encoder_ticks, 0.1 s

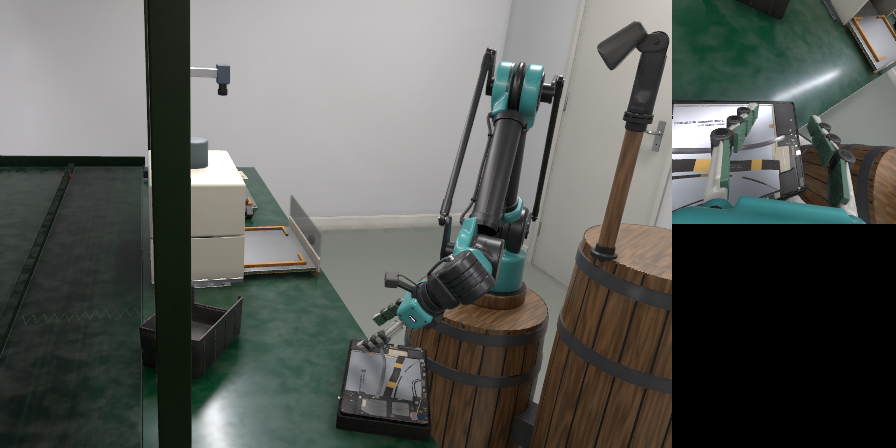R joints -112 31 138 -43 102 82, 163 526 82, 69 6 -72, 34 -91 24, 74. Camera -478 1364 680, 64 -69 -34, -71 -69 8
772,2400,3621,1563,3204,2980,74

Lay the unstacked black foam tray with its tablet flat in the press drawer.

728,2421,3631,1517,3234,2913,60
